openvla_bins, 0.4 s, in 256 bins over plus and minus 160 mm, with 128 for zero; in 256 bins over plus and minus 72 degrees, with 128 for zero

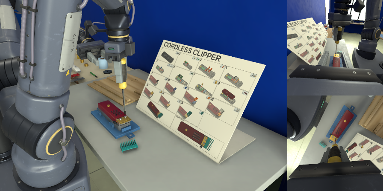R -71 -59 731, 3 90 44, 30 -43 85, 29. L -153 -130 853, 56 57 -60, -82 28 -50, 42. Base. Camera 469, -3 -90 -44

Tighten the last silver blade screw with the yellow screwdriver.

128 128 127 125 57 92 27 128 128 128 128 128 128 96 128 128 128
